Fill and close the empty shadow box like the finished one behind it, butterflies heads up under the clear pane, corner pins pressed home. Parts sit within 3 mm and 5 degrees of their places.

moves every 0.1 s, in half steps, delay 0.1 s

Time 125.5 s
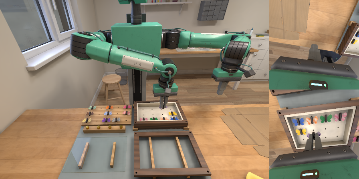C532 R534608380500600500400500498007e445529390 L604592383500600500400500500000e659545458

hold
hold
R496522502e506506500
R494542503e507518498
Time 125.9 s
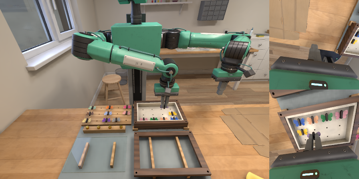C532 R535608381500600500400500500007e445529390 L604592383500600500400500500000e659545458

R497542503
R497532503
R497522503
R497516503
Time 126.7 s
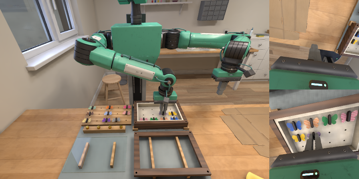C532 R535619381500600500400500500007e447535389 L604592383500600500400500500000e659545458

hold
hold
R500498503500500500507
hold
R497496503
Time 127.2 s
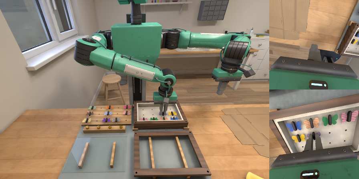C532 R535620381500600500400500500014e447535389 L604592383500600500400500500000e659545458

R497484503
R496466502
R485444505
R468434511e466456504
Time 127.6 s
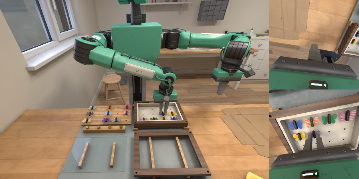C532 R535616381500600500400500500014e446534390 L604592383500600500400500500000e659545458

R438452522
R412480532
R398498536
R396502534e406488513
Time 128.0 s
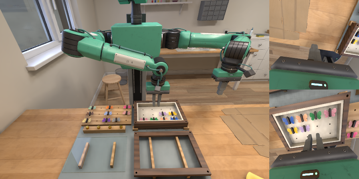C532 R522607385500600500400500500014e433526391 L604592383500600500400500500000e659545458

R398502536e406486518
R399500537e407492523
R402502534e412494527
R412502530500502500500
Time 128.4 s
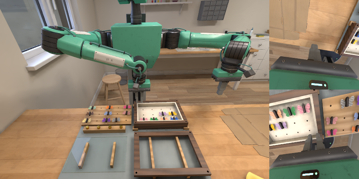C532 R500608393501600500400501500014e412523395 L604592383500600500400500500000e659545458

R433502522
R457500517
R479500511
hold
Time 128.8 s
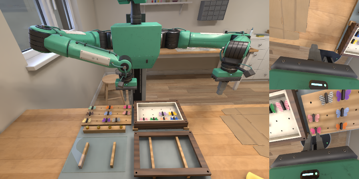C532 R486608398501600499400501501014e398523400 L604592383500600500400500500000e659545458

hold
hold
R496526502
R496550502500498500500
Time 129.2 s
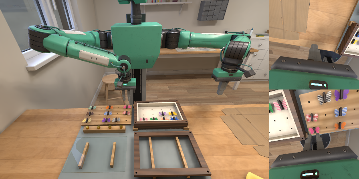C532 R485608398500600500400500501014e397523400 L604592383500600500400500500000e659545458

R496552502
R499540501
R499526501
R499514501e506504497
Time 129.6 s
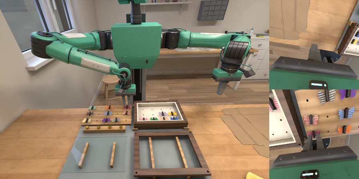C532 R484619398500600500400500500014e398529399 L604592383500600500400500500000e659545458

hold
hold
hold
R499500501500500500496
hold
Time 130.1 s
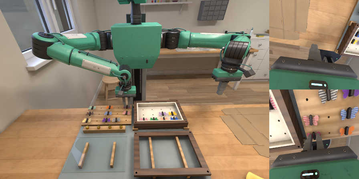C532 R485620398500600500400500500014e399530398 L604592383500600500400500500000e659545458

R499500501500500500496
R497498503500500500497
R497498503
hold
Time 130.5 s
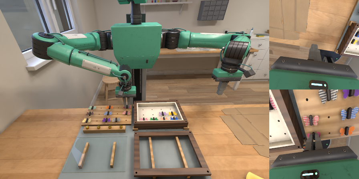C532 R485621398500600500400500500008e399530398 L604592383500600500400500500000e659545458

R499498501500500500497
hold
hold
R499484501
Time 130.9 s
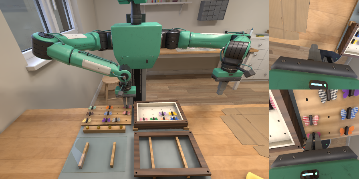C532 R485620398500600500400500500007e399530398 L604592383500600500400500500000e659545458

R499466501
R507446498
R518434492
R549450477
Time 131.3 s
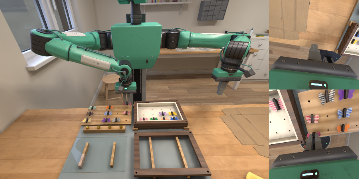C532 R485614397500600500400500500007e398526399 L604592383500600500400500500000e659545458

R581476464e576490472
R595492458e595500469
R598498457e595512472
R592502460e590516477
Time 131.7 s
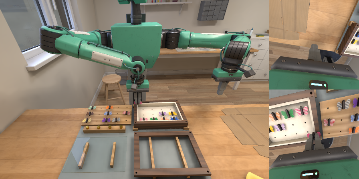C532 R501607390500600500400500500007e413523395 L604592383500600500400500500000e659545458

R584502464e582516483
R561500473e562514490
R539500482e541510495
R518500492
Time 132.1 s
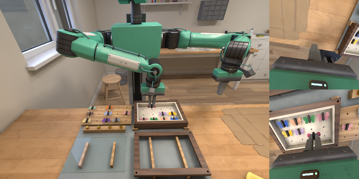C532 R520607381500600500400500500007e430526391 L604592383500600500400500500000e659545458

R504498498
hold
hold
hold
hold
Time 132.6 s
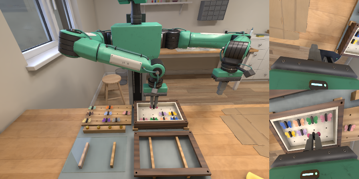C532 R521607380500600500400500500007e433526391 L604592383500600500400500500000e659545458

R497522503
R499542504
R499544504
R499534501
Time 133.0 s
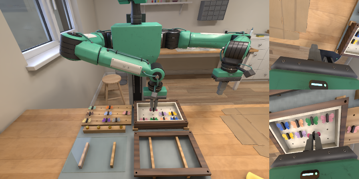C532 R521612381500600500400500500007e433529390 L604592383500600500400500500000e659545458

R497522503
R499514501
R500512503
R500510503
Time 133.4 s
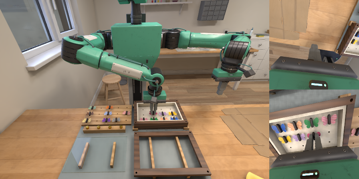C532 R521619381500600500400500500007e434533389 L604592383500600500400500500000e659545458

R497506503
hold
hold
hold
R499498501500500500507
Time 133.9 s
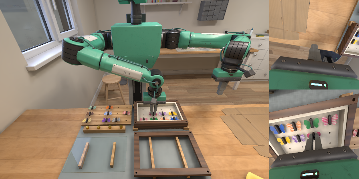C532 R521620381500600500400500500007e434534389 L604592383500600500400500500000e659545458

hold
hold
hold
R497490503
